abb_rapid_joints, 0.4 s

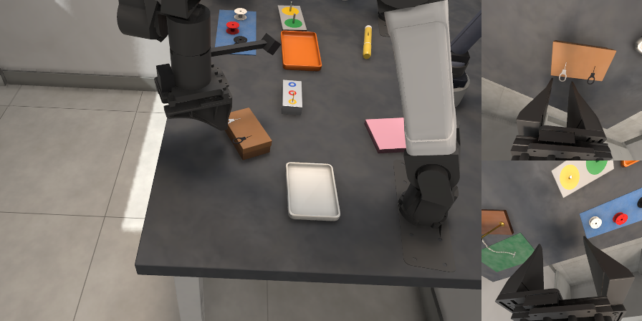R joints 0 23 77 79 90 4, 398 -293 121, 3 1 -100, 5 100 1, 75. L joints 11 25 93 62 90 41, 390 205 40, 0 0 -100, -49 87 0, 32. Camera 285 718 501, 9 -67 -73, -98 -17 4
T_ROB_R: MoveAbsJ [0.5,22.8,76.8,78.6,89.7,3.6], vmax, fine, tool0;
T_ROB_R: g_MoveTo 75.0;
T_ROB_L: MoveAbsJ [11.1,24.6,93.1,62.3,89.8,40.7], vmax, fine, tool0;
T_ROB_L: g_MoveTo 31.6;

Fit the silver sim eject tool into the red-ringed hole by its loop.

T_ROB_L: MoveAbsJ [11.7,24.6,94.5,60.8,89.8,41.1], vmax, fine, tool0;
T_ROB_L: g_MoveTo 25.1;
